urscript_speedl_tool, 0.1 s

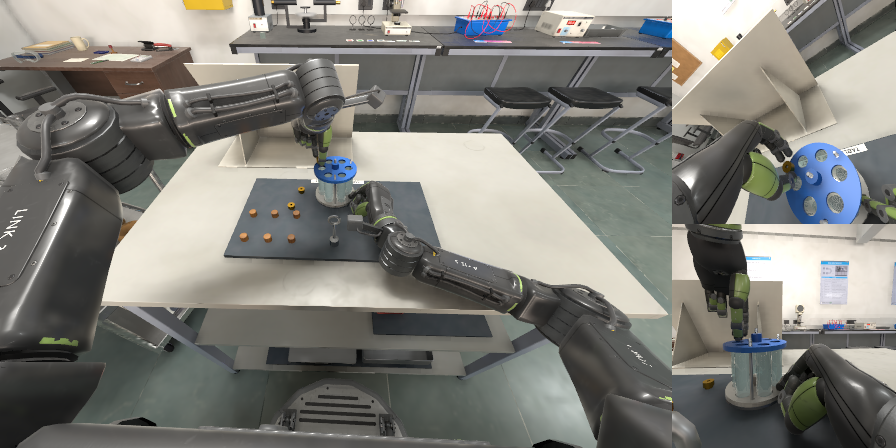R 42 399 451, -52 57 64, 35 -54 77, 0, tips 21 44 81, 17 51 125, 6 43 74, -10 41 66, -22 39 60. L -38 312 504, -1 100 9, 24 9 -97, 21, tips 15 -29 124, 24 -65 125, 7 -64 125, -10 -40 66, -21 -39 59. Base. Head 2 48. Camera 1275, 0 74 67, 100 0 0

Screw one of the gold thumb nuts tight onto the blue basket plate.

speedl(in_tool([0.000, 0.000, 0.000, 0.00, 0.00, 0.00]), a=5) # right
rq_move(254) # right
set_thumb([0.000, 0.000, 0.000]) # right
set_index([0.000, 0.000, 0.000]) # right
set_middle([0.000, 0.000, 0.000]) # right
set_ring([0.000, 0.000, 0.000]) # right
set_little([0.000, 0.000, 0.000]) # right
speedl(in_tool([0.000, 0.000, 0.000, 0.03, -0.12, -1.85]), a=5) # left
rq_move(201) # left
set_thumb([0.000, 0.000, 0.000]) # left
set_index([0.000, 0.000, 0.000]) # left
set_middle([0.000, 0.000, 0.000]) # left
set_ring([0.000, 0.000, 0.000]) # left
set_little([0.000, 0.000, 0.000]) # left
set_base([0.000, 0.000, 0.00])
set_head([0.00, 0.00])
